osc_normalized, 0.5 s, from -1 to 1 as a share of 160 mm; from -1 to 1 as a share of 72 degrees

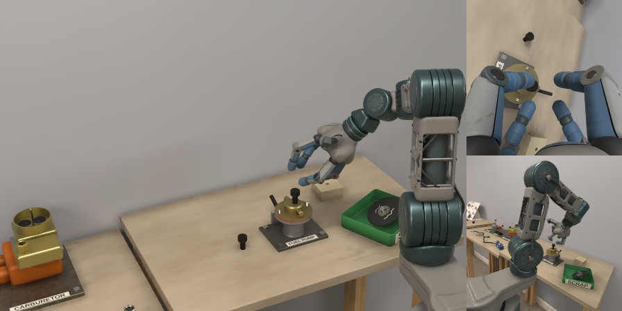R 583 -156 187, 58 38 -72, 70 -69 19, 43, tips 0 -31 157, 32 0 157, 0 31 158, -32 0 158. Base. Camera -460 1125 1142, 62 -62 -48, -72 -69 -4

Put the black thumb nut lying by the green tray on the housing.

[0.060, 0.041, -0.035, -0.428, 0.028, 0.548, 0.45, 0.000, 0.000, 0.000, 0.000, 0.000, 0.000, 0.000, 0.000, 0.000, 0.000, 0.000, 0.000, 0.000, 0.000, 0.000]
